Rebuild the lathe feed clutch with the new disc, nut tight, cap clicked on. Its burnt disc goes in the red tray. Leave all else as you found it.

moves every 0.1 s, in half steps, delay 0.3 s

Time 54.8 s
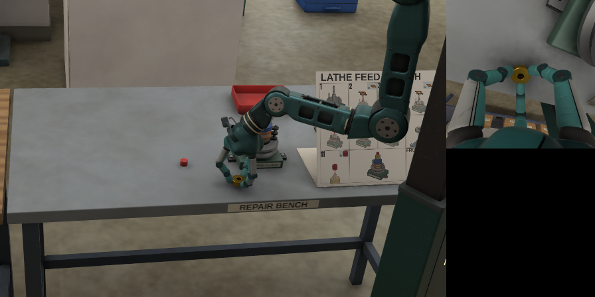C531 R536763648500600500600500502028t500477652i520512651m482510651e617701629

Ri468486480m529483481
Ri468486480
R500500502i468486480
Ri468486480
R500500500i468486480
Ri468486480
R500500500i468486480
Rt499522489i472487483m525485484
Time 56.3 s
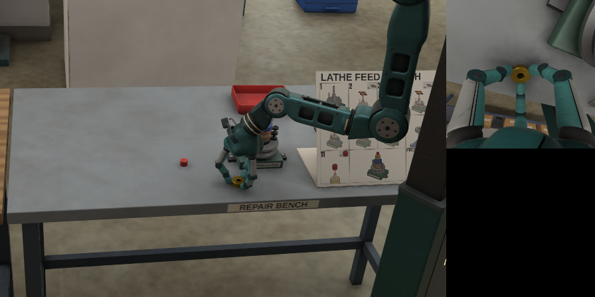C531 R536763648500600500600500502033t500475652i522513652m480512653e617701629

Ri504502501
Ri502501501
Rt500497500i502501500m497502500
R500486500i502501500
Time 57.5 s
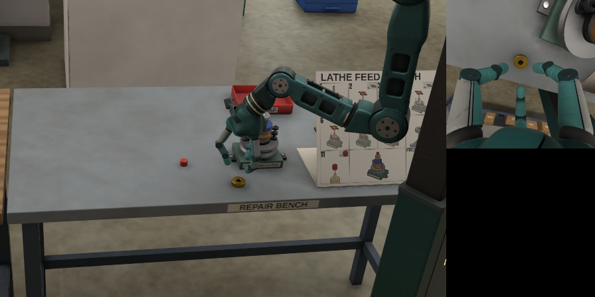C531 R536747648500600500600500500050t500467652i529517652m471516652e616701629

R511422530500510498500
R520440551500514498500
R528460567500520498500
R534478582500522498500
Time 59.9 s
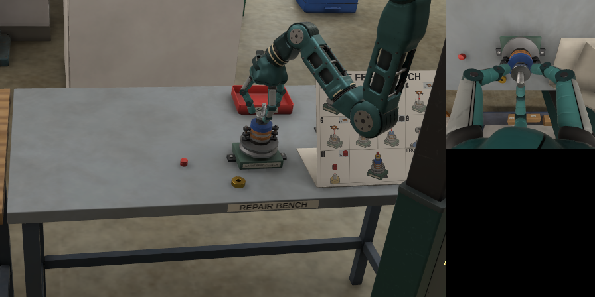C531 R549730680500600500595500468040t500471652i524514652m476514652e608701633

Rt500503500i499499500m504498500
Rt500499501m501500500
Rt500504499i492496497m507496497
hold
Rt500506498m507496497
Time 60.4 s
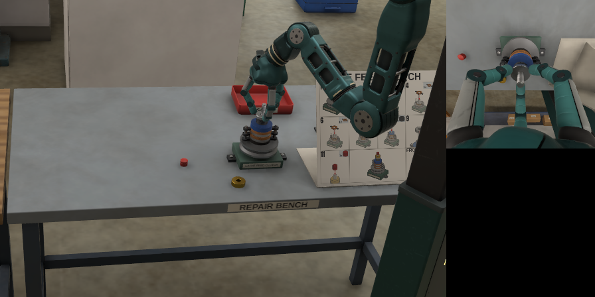C531 R549730680500600500595500468033t500474652i522513653m479512653e608701633

hold
Ri495497498m505497498
Rt500502499i494496498m506497498
R500502500t500503499i493496497m507496497
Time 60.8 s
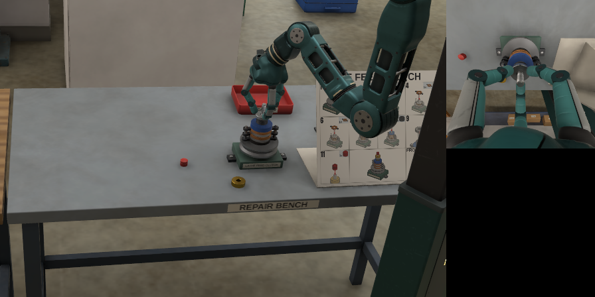C531 R549729680500600500595500468025t500479651i518510651m483510651e608701633

R500498500t500503499i492495497m508495497
R500490500t500504499i491495496m509495496
R500480500i490494495m510494495
R500464500t500505497i489493494m511494494
R501448498t500506497i487493494m512493494
R500440498t500507497i486492493m513492493
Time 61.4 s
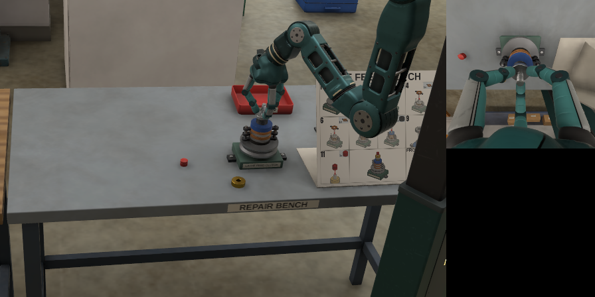C531 R549728680500600500595500468023t500480651i518510651m483510651e607701633

R500442498t500508496i485492492m514492492
R488460494500498500500t500509496i484491491m515491491
R474478487500494500500t500510496i483490491m516491491
R452492472500486498500t500511495i482490490m517490490
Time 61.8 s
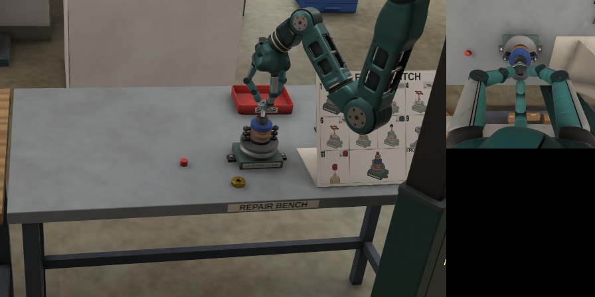C531 R549718679500600500595500468023t500480650i518510651m484509651e603700638

R431496461500480498500i481489489m518490489
R417500452500476500500t500512494m519489488
R408504448499476502500t500513494i479488488m520488488
R414518450499476502500t500514493i479488487m521488487
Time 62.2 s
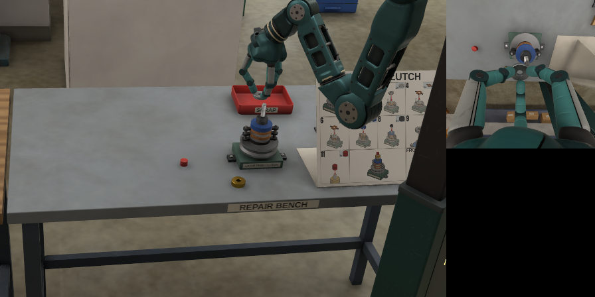C531 R544713677500600500596500473023t500480651i518510652m484509651e599700640

R428534457500476500500t500515493i478487486m522487486
R448558469500480500500t500516492i477487485m523487485
R464578480499484502500i476486484m524486484
R481596490499488502500t500517491i475485483m525486483
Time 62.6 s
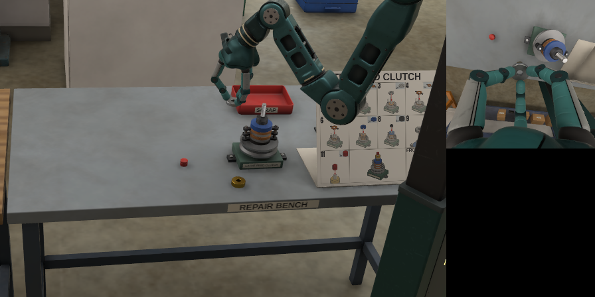C531 R525716665501600500600499492023t500480651i518510652m484509651e589698641

R495604497500490502500
R500610502500490502500t500519490i473484482m526485482
R502610501500492502500t500519489i472484480m527484480
R502602501500492502500
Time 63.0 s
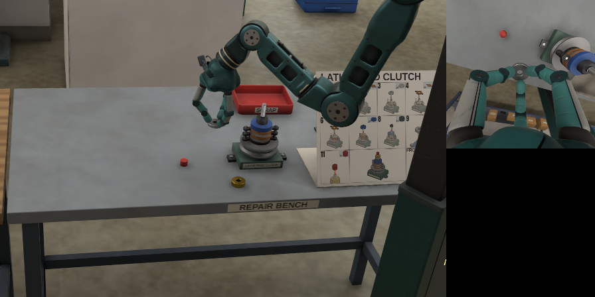C531 R518733661501600500600499504023t500480651i518510652m484509651e592699638

R502588501500494502500t500521488i471483479m529483479
R503564503
R502540501500498502500
R502520501
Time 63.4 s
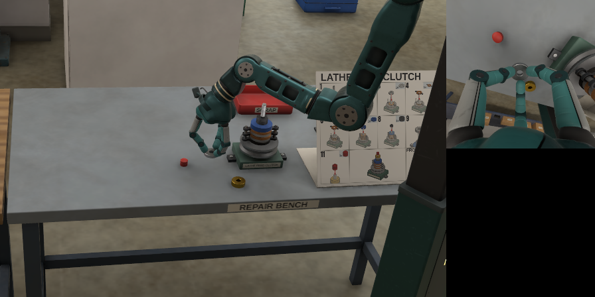C531 R518752661501600500600499509023t500480650i517510652m484509651e595699637

R502508500
hold
hold
hold
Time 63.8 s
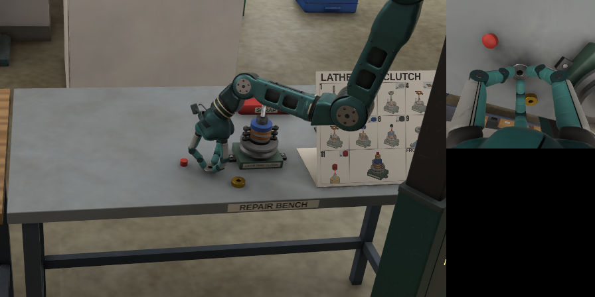C531 R518762661501600500599499511023t500480650i517510652m484509651e596699637

Rt500516492i477486485m523487485
Rt500503498i492495495m507496495
Rt500491501i507504500m492504500
Rt500488502i510506501m489506501
Rt500488503i512507502m487507503
Rt500495501i506504501m493504501
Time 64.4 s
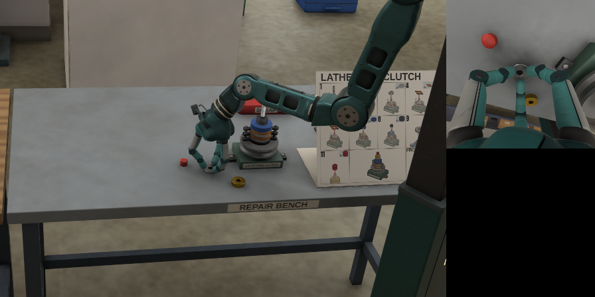C531 R518762661500600500599500511023t500480650i518510651m483510651e596700637

Rm498501500
Rt500501500
R500484500500502500500
R500464500
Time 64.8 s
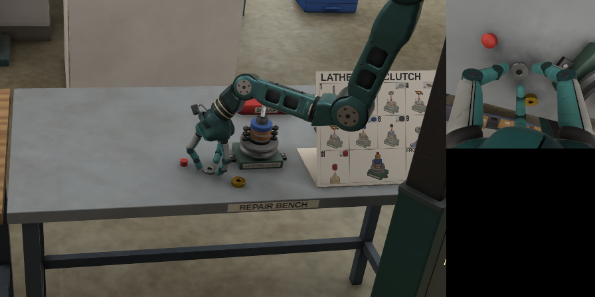C531 R518762661500600500599500511047t500468653i528516652m472516653e596700637

R500436500500506500500
R500412500500508500500
R500398500500508500500
R500394502500508498500
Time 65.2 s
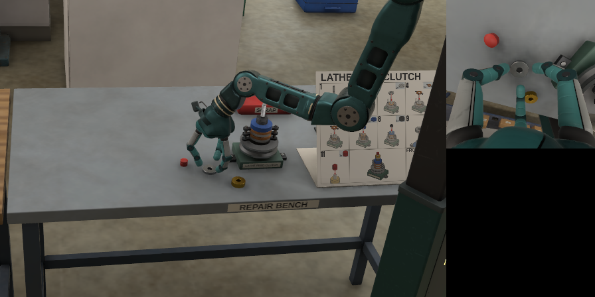C531 R518757661500600500599500510047t500469653i528516652m472516652e596700637

R503394503500510498500
R510396506500512498500t500501500i499499500
R524412515500514498500t500504499i497498499m503498499
R541430525500518498500t500501500i499500500m500500501
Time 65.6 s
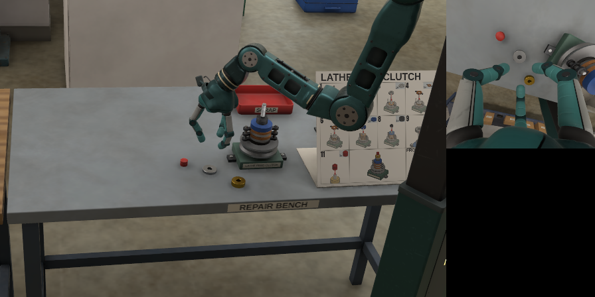C531 R518736661500600501600500504047t500469653i528516652m472516652e593699638

R562452537500522500500m501500500
R579472547500524500500
R590490553500524498500
R590498553500526498500
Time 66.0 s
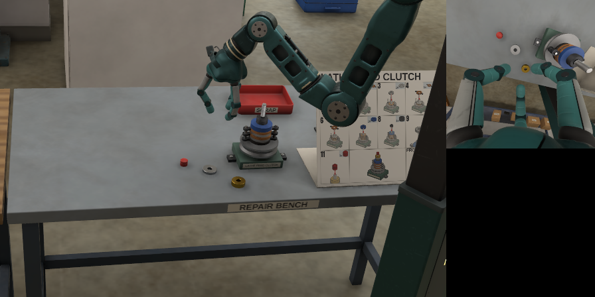C531 R524719665500600500600500492043t500471652i526515652m473515652e592699640

R576504546500522498500
R560508535500516498500
R536522522500510498500
R517540510
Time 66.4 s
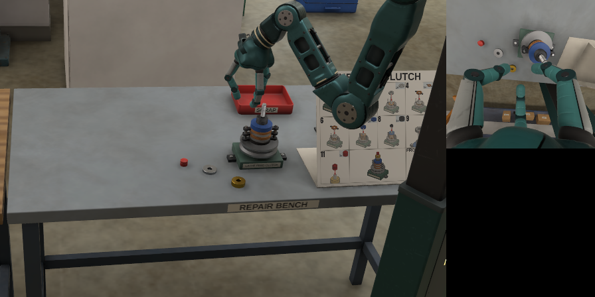C531 R542716676499600500597501474044t500470653i527515652m474515652e601700639

R505560503
R502572500
R502564500502500500500
R500546500
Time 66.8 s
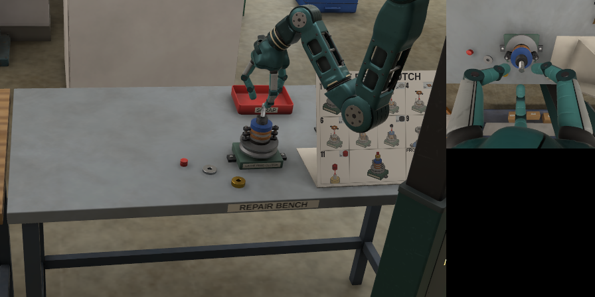C531 R549722680500600499595500468044t500470653i527515652m474515652e606701635

R500526500
hold
R500502500
Rt500502500i499499500
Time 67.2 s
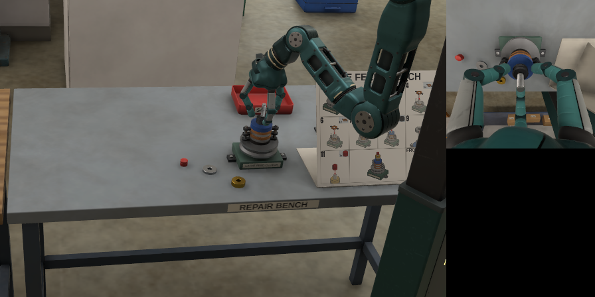C531 R549734680501600500595499468044t500470653i527515652m474515652e609701631

Rt500505500i496498500m503498500
Rt500506500
Rt500505500i496498500m503498501
Rt500505500i496498500m503498500
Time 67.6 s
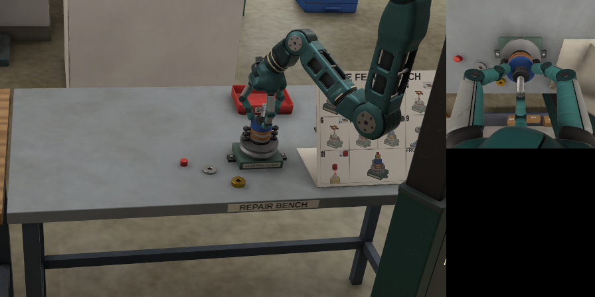C531 R549735680500600500595500468041t500472653i525515652m474515652e610701631

Rt500505500i496498500m504498500
Rt500503500i496498500m504497500
Rt500500499i496498500m504498500
Ri500500499m504498500
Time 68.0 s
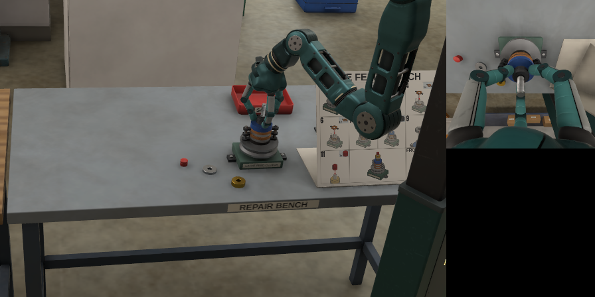C531 R549735680500600500595500468031t500478653i521512652m478513652e610701631

Ri500500499m504497500
R500500500t500504498i495497498m504498498
Rt500513495i483490493m513492493
Rt500520491i476486486m521488486
Ri476486486m521488487
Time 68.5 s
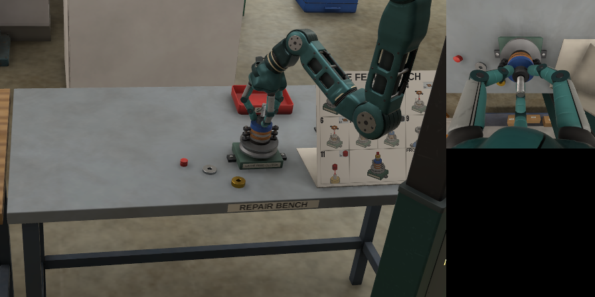C531 R549735680500600500595500468028t500477652i520512652m482510653e610701631

Rt500519491
hold
hold
R500484500i477486486
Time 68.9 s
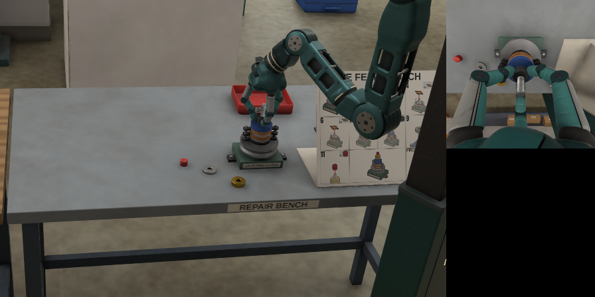C531 R549735680500600500595500468024t500479652i518511652m484509651e610701631

R502468500
R502450500
R500440500
R500434500
R500436498
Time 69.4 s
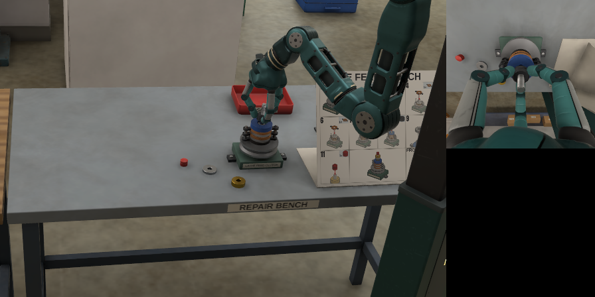C531 R549730680500600500595500469023t500479652i519511652m484509651e608701633

R491452498t500521489i474483483m523487485
R479468499500498500500t500523488i471482480m525486483
R453486501500492500500t500518491i477485486m520489488
R426496501498488499500i477485486
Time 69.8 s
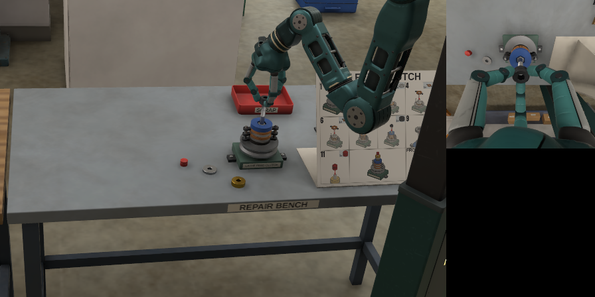C531 R549717679500600500595500468023t500480652i519511652m484509651e602700638

R404500502498486500500i477485486
R394502502500486500500t500521489i474483483m522487486
R398516501500486502500t500523487i471481480m525486483
R408532501500486502500t500526486i468480477m528484481
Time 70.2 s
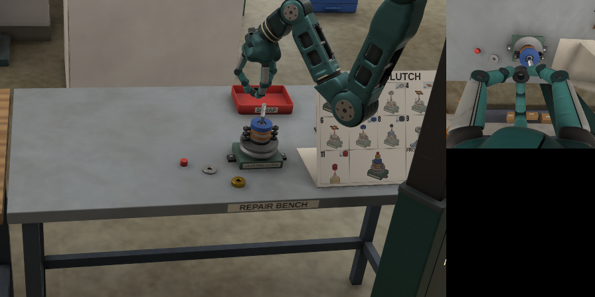C531 R538714679501600500597499474023t500480652i519511652m484509651e593698644

R431556502500486502500i469480477
R453576501500488502500i468480477
R477596499500492502500i468479477m527485481
R494610499500494502500i468479477m527485481
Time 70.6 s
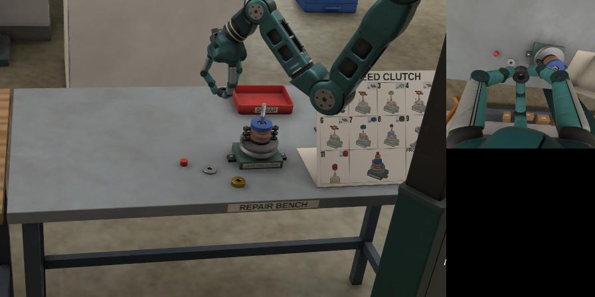C531 R517719680501600500599499484023t500480652i519511652m485509651e582695647

R500616502500494502500i468479477m527485481
R502614501500494502500i469479477m527485481
R502604501i469479477m527485481
R504590501500496502500t501525486i469479477m527485481
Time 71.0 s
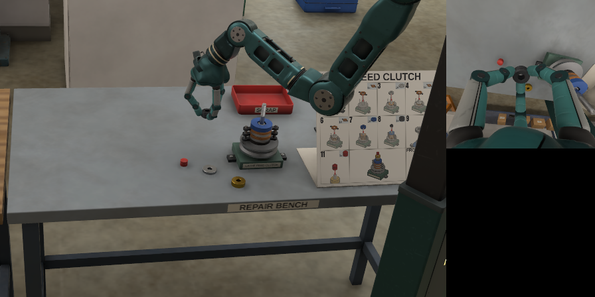C531 R513739680501600499600499490023t500480652i519511652m485509651e585696645

R502564500t501525486i469479477m527485481
R502540500t501525486i469479476m527485481
R502518500t501525486i469479476m527485481
Rt501520490i475482483m521489487
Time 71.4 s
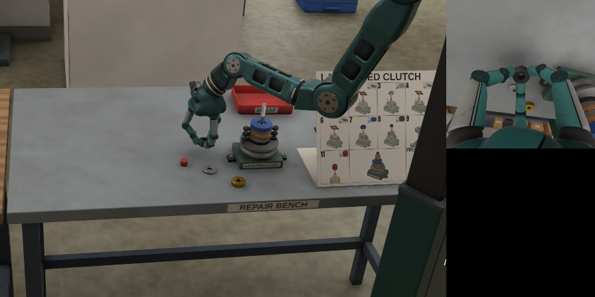C531 R513758680501600499600499493023t500480652i519511652m485509651e586696645

Rt501518491i477483485m519490489
R500500500t501518491i477483485m519490489
Rt501514494i482487490m515493493
Rt500505498i494495497m505497498
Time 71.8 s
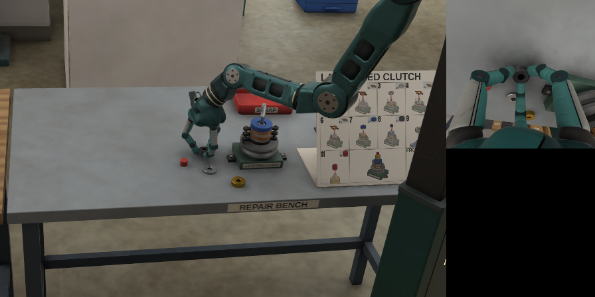C531 R513763680501600499600499494023t500480652i519511652m485509651e586696645

Rt500499500i501500500m500500499
Rm499500500
Rt500499500i501501500m499501500
Rt500498500i501501500m499501500
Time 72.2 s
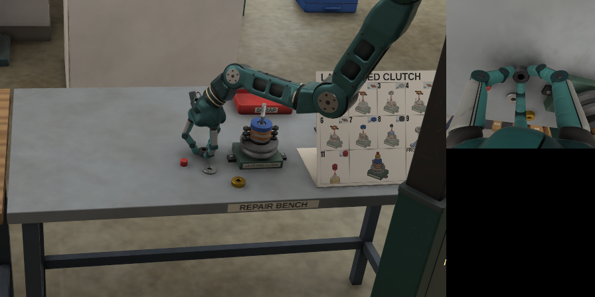C531 R513763680501600500600499494024t500479652i519511652m484509652e586696645

Rt500495500i504502500m495503500
Rt500495500m494503500
hold
Rm497502501
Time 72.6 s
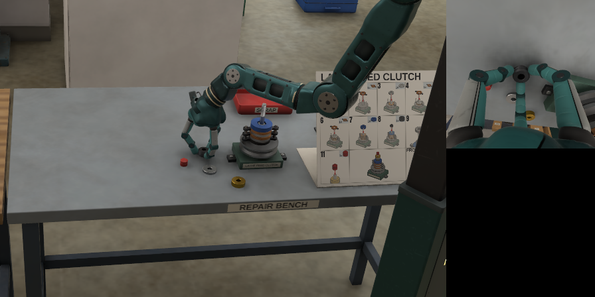C531 R513763680500600500600499494030t500476652i522512653m482510652e586696645

R500496500t500498500i502501500m497502501
R500480500t500492500i507504500m492504501
R500458500502502500500t500487500i511506500m488507500
R500428500502504501500t500485500i513507500m487508500
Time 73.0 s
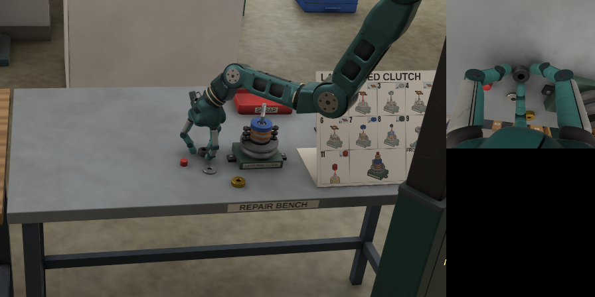C531 R513763680501600500600499494039t500472652i525514653m476514652e586696645

R500406500500506500500
R500392500
R500390500500506500500
R506390501500506500500
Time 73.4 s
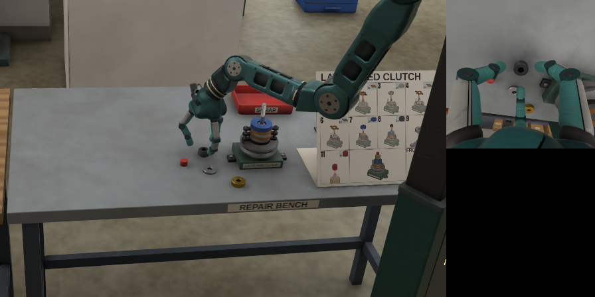C531 R513752680500600501600500492067t500457652i536521653m464521653e587697644

R515396501498508499500
R533412502500510498500
R553434500500510498500
R578458500500512498500
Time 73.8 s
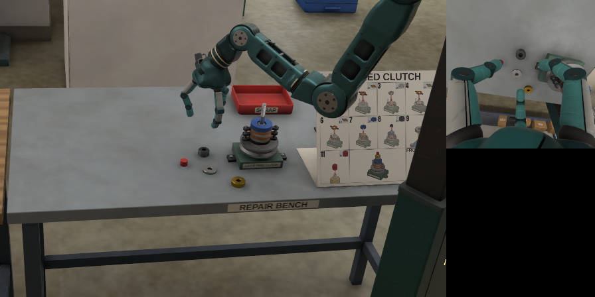C531 R514729679499600501599501488074t500454652i539523653m461522653e584696646

R597476500498516499500
R607492500498516499500
R605500500500514498500
R584504501500512498500
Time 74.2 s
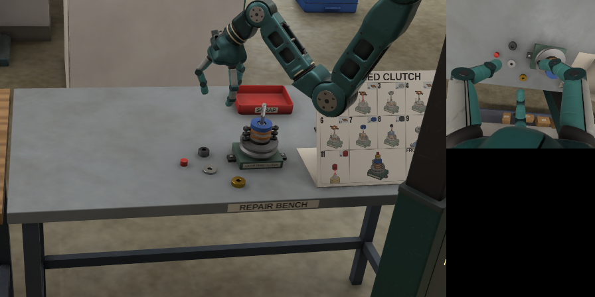C531 R527717680499600501598501480074t500454652i539523653m461522653e591698645

R560510500500510498500
R535532500
R516552500
R504570501
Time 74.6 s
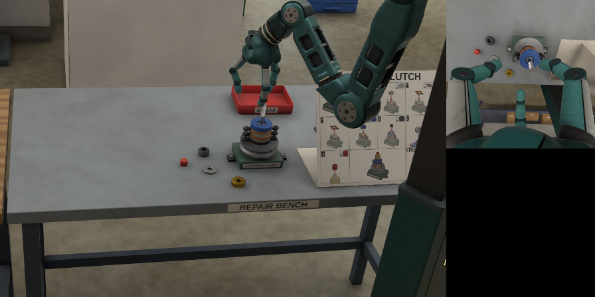C531 R546716680499600500595501470074t500454652i539523653m461522653e602700639

R500578502
R500584500
R500580500
R500568500
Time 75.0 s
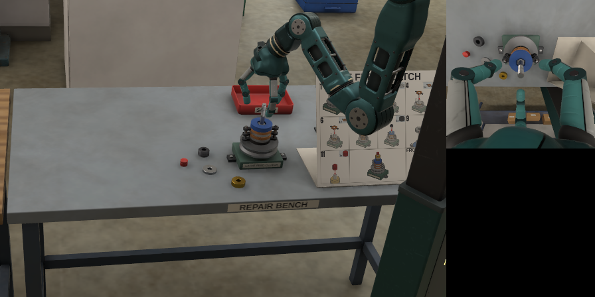C531 R549728680500600499595500469074t500454652i539523653m461522653e608701633

R500550500
R500528500
hold
hold
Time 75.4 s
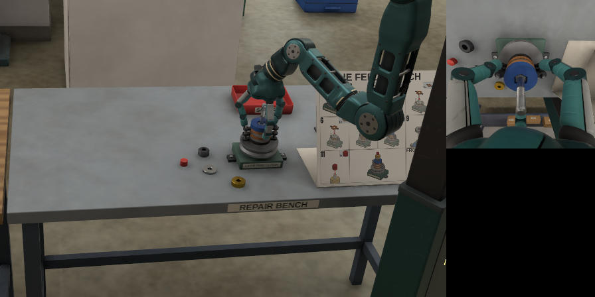C531 R549744680500600500595499469074t500454652i539523653m461522653e611701629

Rt500503500i497498500m503499500
Rt500505500i495497500m504497500
Rt500505500m505497500
Rt500505500i495497500m505497500
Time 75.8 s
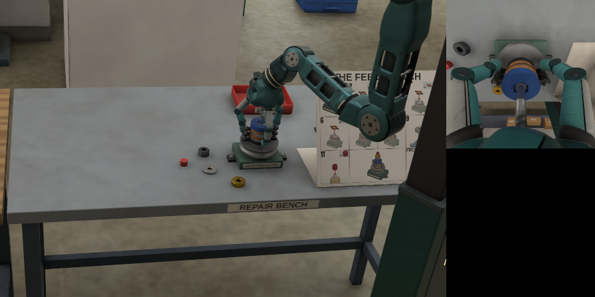C531 R549746680500600500595500469073t500455652i539522653m461522653e612701629

Rt500505500i495497500m505497500
Rt500505500i495497500m505497500
Rt500505500i495497500m505497500
Rt500502500i500500499m505497500
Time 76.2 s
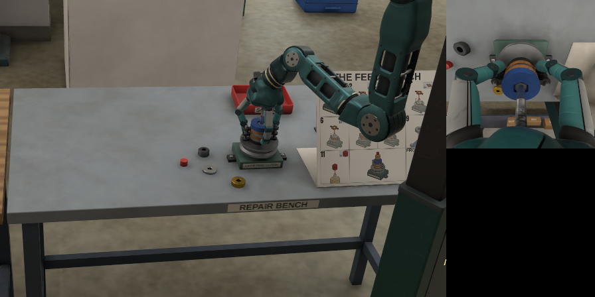C531 R549746680500600500595500469061t500461652i533519653m467519653e612701629

Rt500512496i484491494m516491494
Rt500525490i468482484m531482484
R500500500t500534484i458476473m541477473
hold
Rm539478474
hold
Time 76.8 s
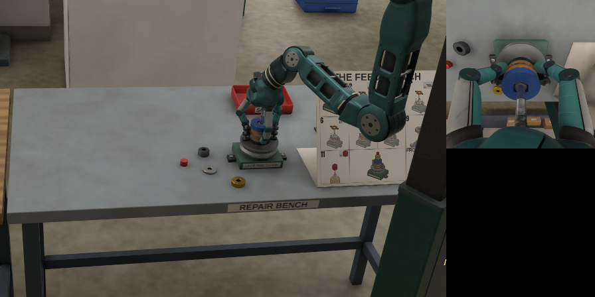C531 R549746680500600500595500469051t500466652i530517652m472516652e612701629

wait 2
R500486500
R500472500
R500462498
R500456498
R500450498
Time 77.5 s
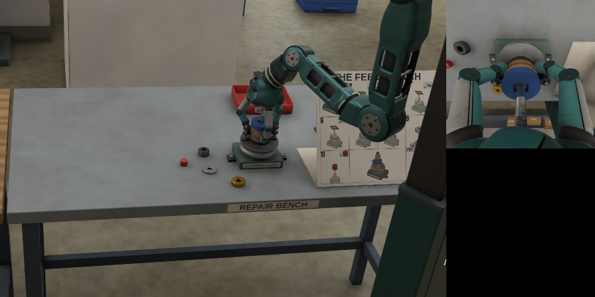C531 R549744680500600500595500469050t500466652i530517652m473516652e612701629

R500444500
R500440500
R500438500
R500436500
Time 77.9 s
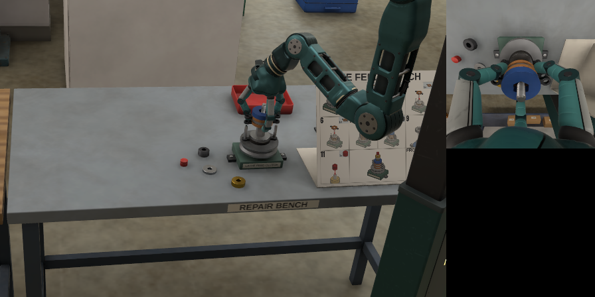C531 R549735679500600500595500469050t500466652i530517652m473516652e610701630

R500438500
R499448494
R494464485500498500500
R486480466500492500500i459475473m538479475
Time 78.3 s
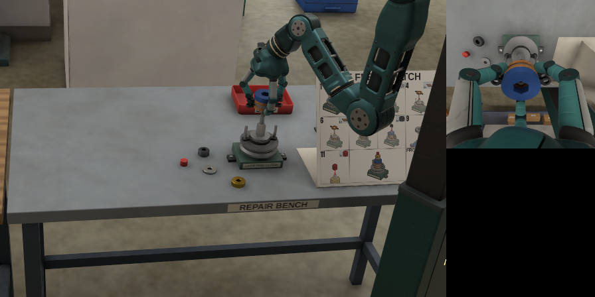C531 R549721679500600500595500469050t500466652i530517652m473516652e605701636

R479492445500486498500i459475473m538479475
R470498423500480498500i459475473m538479475
R464500410500478500500i459475473m538479475
R462508408499476502500i459475473m538479475
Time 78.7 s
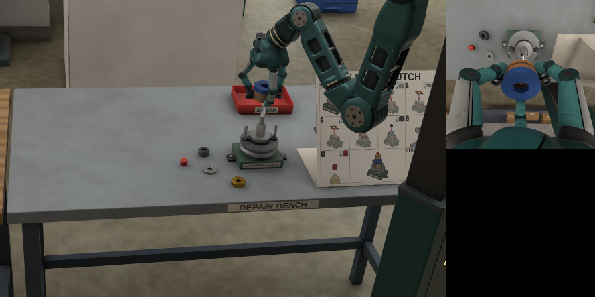C531 R547716673500600500596500474050t500466652i530517652m473516652e603700636

R466520416498476500500i460475473m538479475
R474538432498480500500i460475473m538479475
R480558451498484500500i460475473m538479475
R490576474498486500500i460474473m538479475
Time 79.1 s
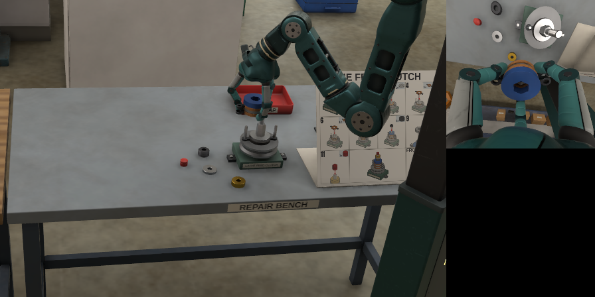C531 R539719655501600500600500490050t500466652i530517652m473516652e605701633

R495584489500490502500i460474473m538479475
R499570496500494502500i460474473m538479475
R500550500500496502500i460474473m538479475
R500524502i460474473m538479475
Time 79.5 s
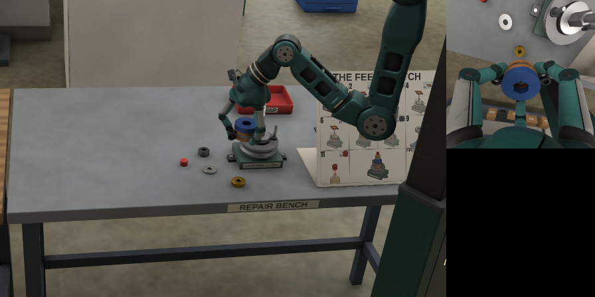C531 R536733647501600500600499500050t500466652i530517652m473516652e612701630

Ri460474473m538479475
Ri460474473m538479475
Ri460474473m538479475
R500502500i460474473m538479475
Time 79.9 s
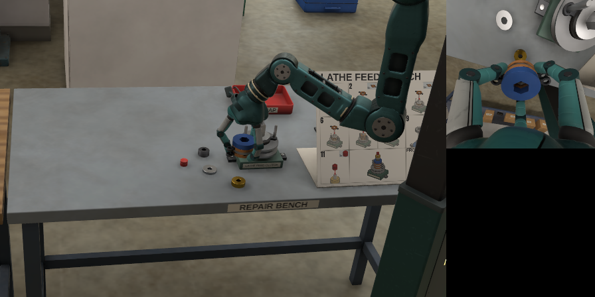C531 R536740647500600500600500502050t500466652i530517652m473516652e615701629

R500520502i460474473m538480475
R499542502i460474473m538480475
R499564502i460474473m538480475
R499576502i460474473m538480475
R500568502i460474473m538480475
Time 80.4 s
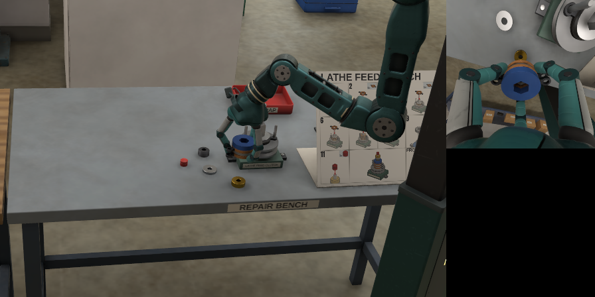C531 R536744648500600500600500502050t500466652i530517652m473516652e615701629

R500550500i460474473m538480475
R500530500i460473473m538480475
R500518500i460473473m538480476
R500508500i460473473m538480476
